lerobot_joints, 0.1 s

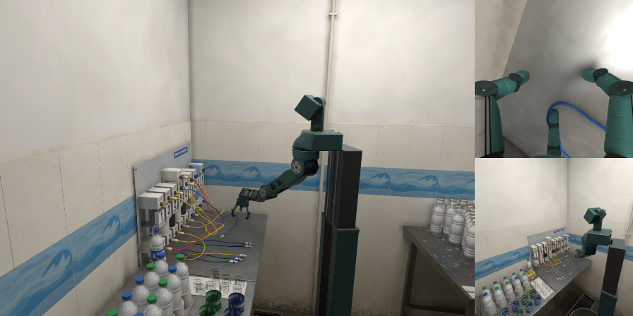R joints 61 47 31 -48 -34 -109, 356 -599 32, 13 -31 -94, 15 94 -30, 88, tips 0 -51 153, 49 28 153, -43 25 153. Torso joints 707. Base. Camera 489 1416 849, -5 -98 -20, -100 5 1
{"j1.pos": 60.6, "j2.pos": 47.2, "j3.pos": 31.4, "j4.pos": -48.1, "j5.pos": -33.6, "j6.pos": -109.4, "grip.pos": 60, "thumb_x.pos": 0.0, "thumb_y.pos": -50.9, "thumb_z.pos": 152.6, "index_x.pos": 48.8, "index_y.pos": 28.2, "index_z.pos": 152.7, "middle_x.pos": -43.5, "middle_y.pos": 25.1, "middle_z.pos": 152.6, "t1.pos": 707.0, "forward.pos": 0.0, "left.pos": 0.0, "turn_left.pos": 0.0}

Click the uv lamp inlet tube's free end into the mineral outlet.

{"j1.pos": 60.7, "j2.pos": 46.9, "j3.pos": 29.7, "j4.pos": -49.8, "j5.pos": -32.4, "j6.pos": -106.5, "grip.pos": 68, "thumb_x.pos": 0.0, "thumb_y.pos": -50.3, "thumb_z.pos": 152.4, "index_x.pos": 62.8, "index_y.pos": 36.2, "index_z.pos": 152.7, "middle_x.pos": -43.9, "middle_y.pos": 25.3, "middle_z.pos": 152.4, "t1.pos": 706.5, "forward.pos": -0.1, "left.pos": 0.0, "turn_left.pos": 0.0}
